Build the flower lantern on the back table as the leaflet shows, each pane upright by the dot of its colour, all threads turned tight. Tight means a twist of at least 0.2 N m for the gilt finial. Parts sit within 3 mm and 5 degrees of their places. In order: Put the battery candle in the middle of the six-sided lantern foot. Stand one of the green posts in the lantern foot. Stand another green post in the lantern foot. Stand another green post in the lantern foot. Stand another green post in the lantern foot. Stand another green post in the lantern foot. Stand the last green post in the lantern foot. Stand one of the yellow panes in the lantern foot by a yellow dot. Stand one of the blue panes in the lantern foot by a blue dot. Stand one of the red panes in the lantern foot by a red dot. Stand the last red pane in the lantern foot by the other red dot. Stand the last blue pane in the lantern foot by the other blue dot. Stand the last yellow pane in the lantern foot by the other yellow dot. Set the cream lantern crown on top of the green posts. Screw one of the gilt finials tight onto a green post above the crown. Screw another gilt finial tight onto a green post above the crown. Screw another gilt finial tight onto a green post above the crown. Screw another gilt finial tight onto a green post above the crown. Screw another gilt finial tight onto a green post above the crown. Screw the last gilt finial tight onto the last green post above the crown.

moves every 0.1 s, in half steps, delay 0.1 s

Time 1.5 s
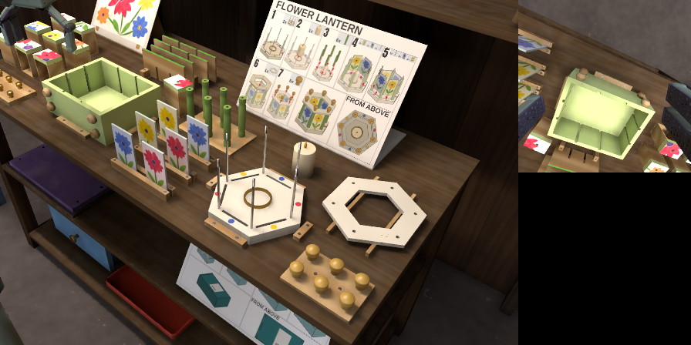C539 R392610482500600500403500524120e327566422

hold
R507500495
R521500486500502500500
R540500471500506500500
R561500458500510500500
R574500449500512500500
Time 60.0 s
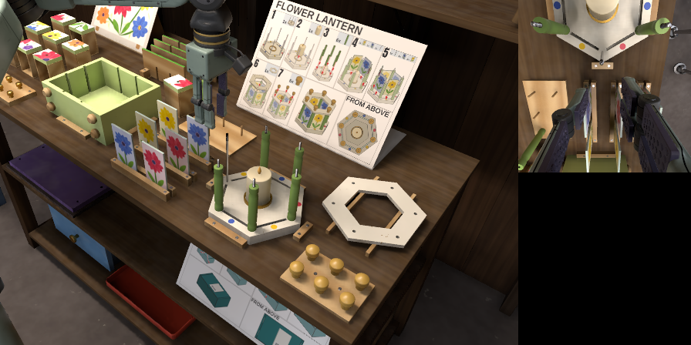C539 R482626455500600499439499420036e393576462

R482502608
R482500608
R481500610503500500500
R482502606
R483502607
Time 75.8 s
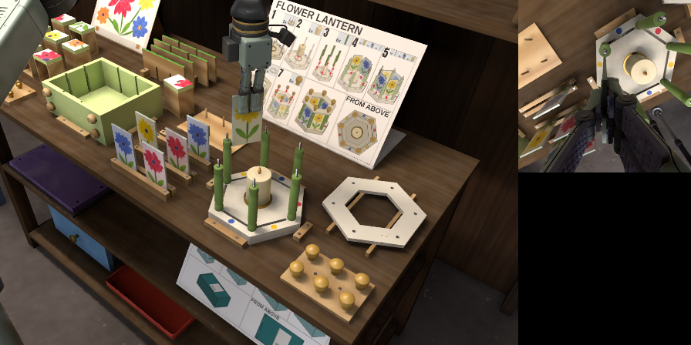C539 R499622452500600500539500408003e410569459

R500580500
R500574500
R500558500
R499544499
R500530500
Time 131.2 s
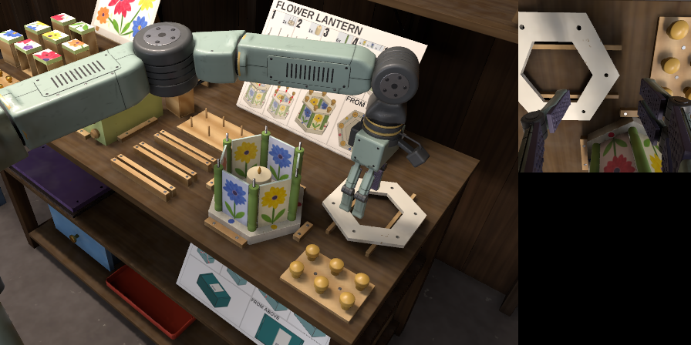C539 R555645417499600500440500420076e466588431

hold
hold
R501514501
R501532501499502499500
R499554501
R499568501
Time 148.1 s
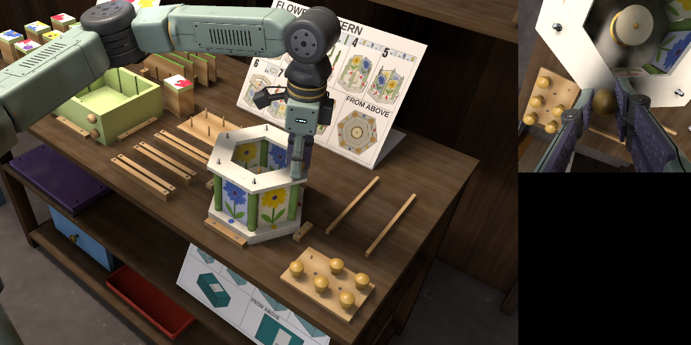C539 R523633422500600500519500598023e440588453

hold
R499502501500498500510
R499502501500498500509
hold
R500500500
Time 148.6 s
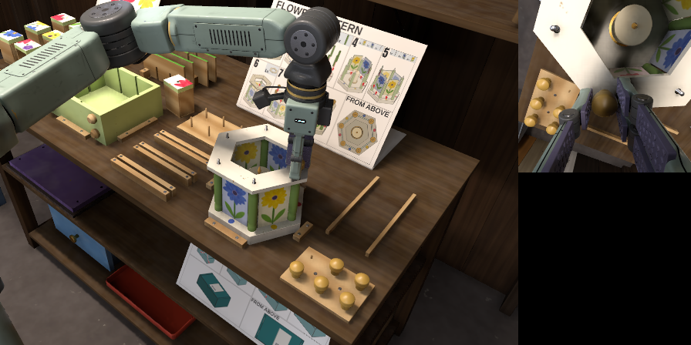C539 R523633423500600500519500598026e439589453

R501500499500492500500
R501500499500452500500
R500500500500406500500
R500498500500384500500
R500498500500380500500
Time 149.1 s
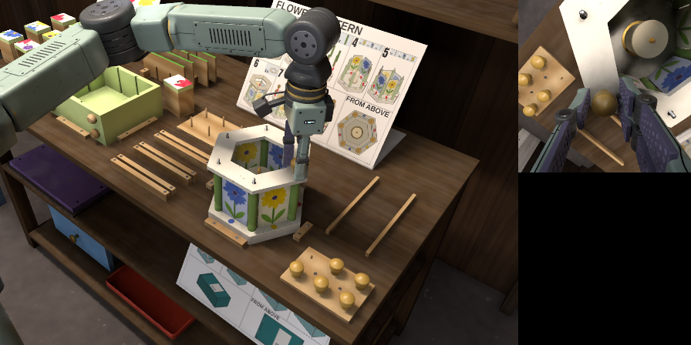C539 R523633422500600500474500597032e439588453

R500500500500378500500
R500500500500378500500
R500500500500378500500
R501498499500380500500e499492499
R500498500500382500500
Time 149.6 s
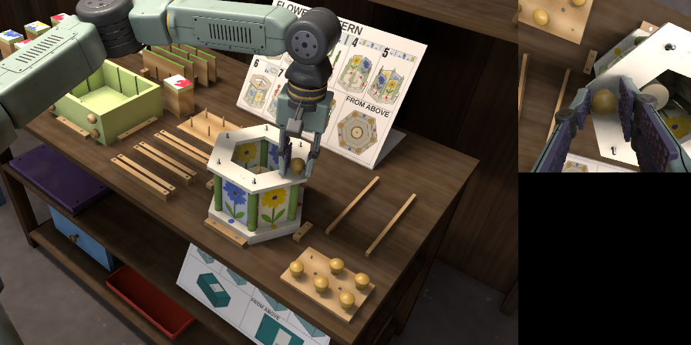C539 R523633422500600501402500518032e439583453

R501500501500380500500
R501500501500378500500
R500500500499380499500
R500500500500380500500
R500500500500380500500
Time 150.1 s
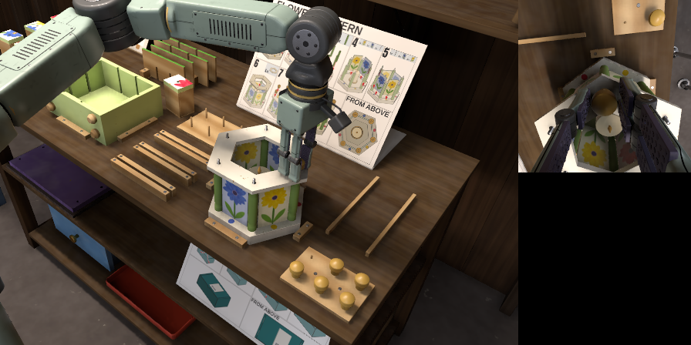C539 R523633422500600500439500421032e438580452

R500498500500378500500
R499498501500378500500
R500500500500380500500
R501500501500378500500
R500500500500380500500e496482496
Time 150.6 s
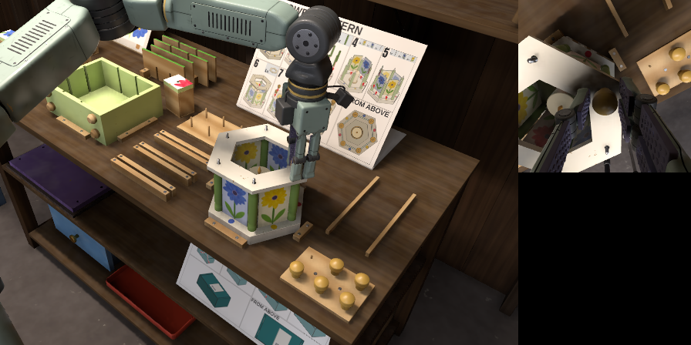C539 R523633423500600500544500410032e437574451

R499498501500378500500
R500500500500380500500
R500498500500386500468e500500500
R500500500500430500500
R499502501500474500500
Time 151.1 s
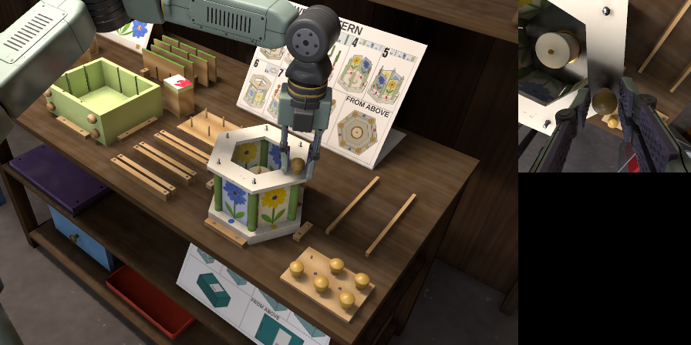C539 R523632423500600500600500494029e437570450

R500500500
hold
hold
R499500499500510500500
R500500500500550500500
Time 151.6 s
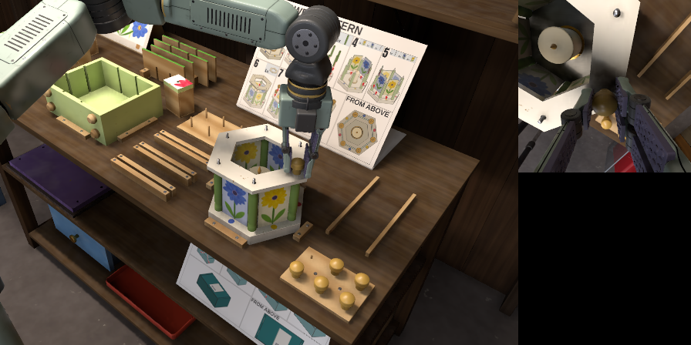C539 R523633423500600500600500499023e437571450

R500500500500594500500
R500500500500616500500
R500500500500620500500
R499500499500618500500e505530507
R499500499500620500500
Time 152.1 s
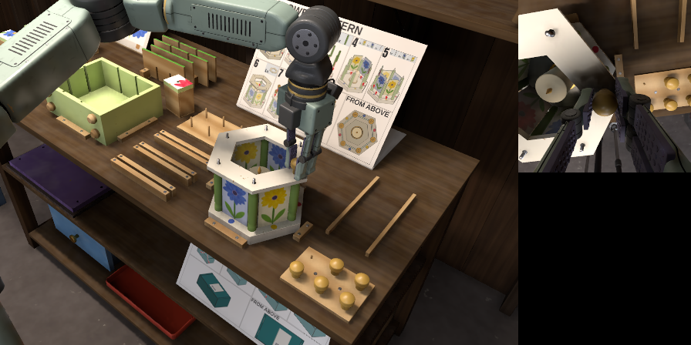C539 R523633423500600500562500421023e437575451

R499500499500624500500
R500500500500620500500
R500500500500622500500
R500500500500622500500
R500500500500622500500
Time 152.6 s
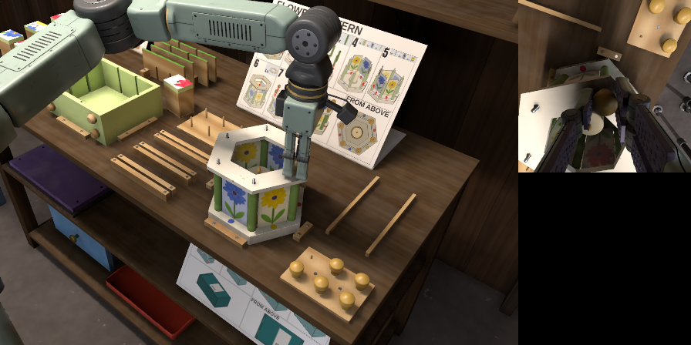C539 R523633422500600500456500410023e438581452

R499500501500620500500
R499500501500622500500
R499500501501618499500
R499500501501620499500
R499500501500622500500
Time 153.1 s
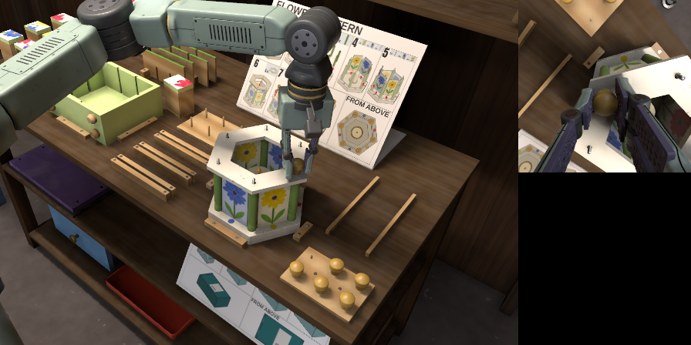C539 R523633422500600500400500499023e439585453

R499500501500622500500
R499500501500620500500
R500500503501622499500
R501500501501622499500
R501500501500620500500
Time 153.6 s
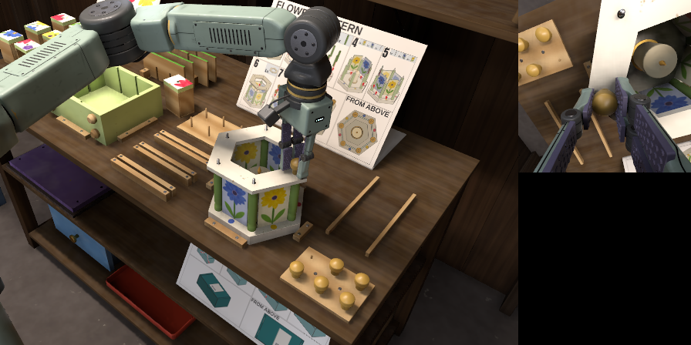C539 R523633422500600500455500589023e439588453

R500500500500614500500e501516501
R500500500500570500500
R500500500500528500500
hold
hold
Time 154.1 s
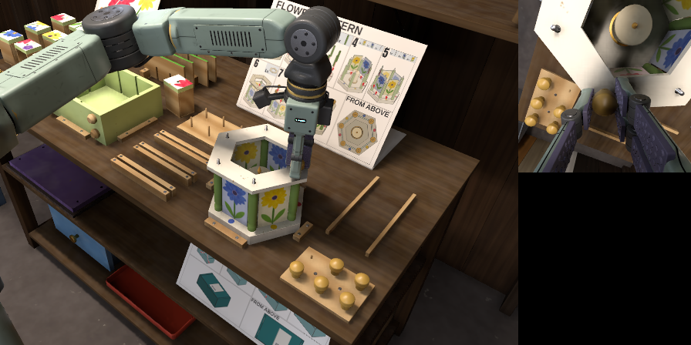C539 R523633422500600500519500598023e440590453

R500500500500500500510
R500500500500500500509
hold
hold
R500500500500492500500
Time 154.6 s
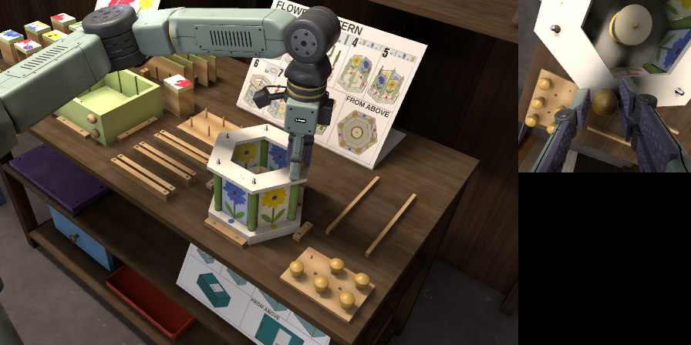C539 R523633422500600500519500598032e440590453

R500500500500450500500
R500500500500406500500e493468499
R501500499500384500500
R500498500500378500500
R500500500500378500500
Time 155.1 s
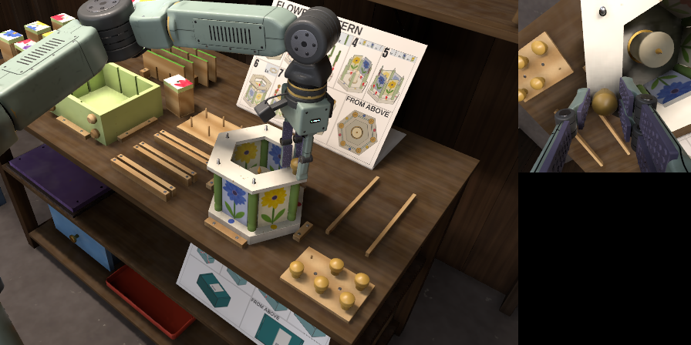C539 R523633422500600500453500588032e439586453

R500500500500378500500
R500500500500378500500
R500500500500378500500
R501500501500382500500
R501500501500378500500
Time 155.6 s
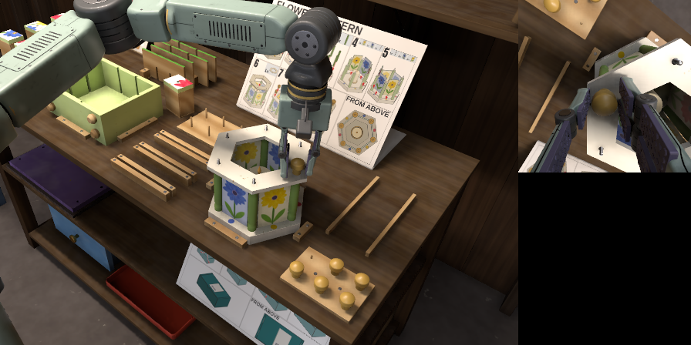C539 R523633422500600500400500497032e439581452

R500500500500380500500
R500500500500382500500
R500498500500382500500e497486497
R500500500500380500500
R500500500500380500500
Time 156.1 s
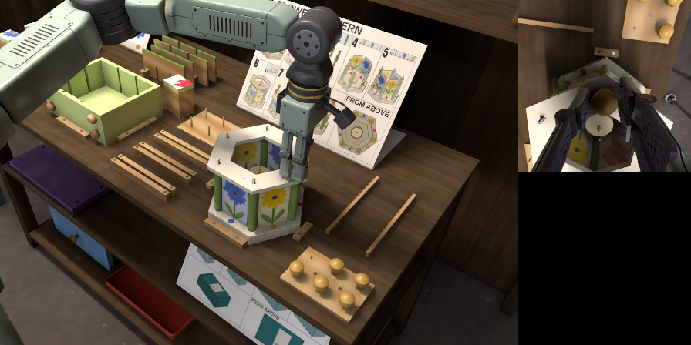C539 R523633422499600500458500409032e438576451

R500500500501380499500
R500500500501378499500
R499500501500378500500
R500500503499378499500e497482494
R500498500499382499500e499494499
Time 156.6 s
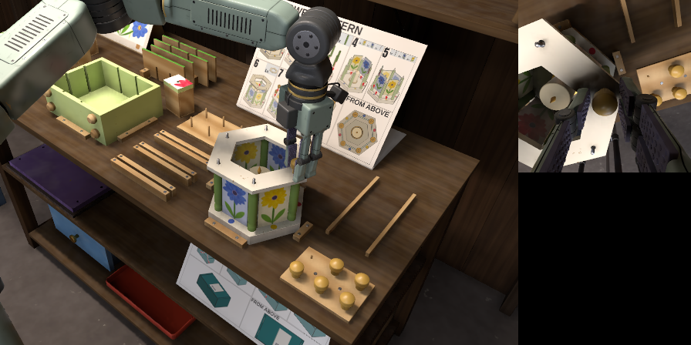C539 R523633423500600500563500423032e437570450

R500500500500380500500e500514506
R500500500500388500468
R500502500500426500500
R499498499500472500500
hold
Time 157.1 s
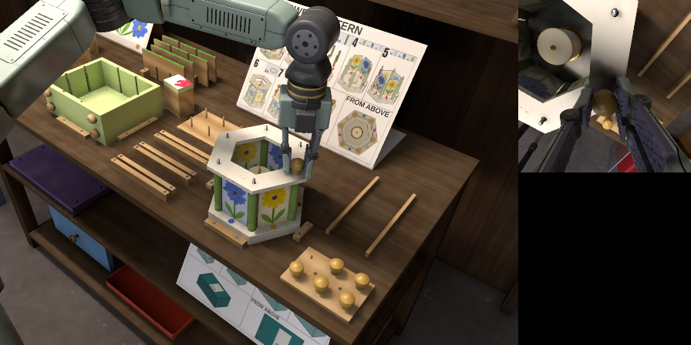C539 R523633423500600500600500497024e437570450

hold
hold
R500500500500510500500
R501500499500550500500
R501500499500594500500
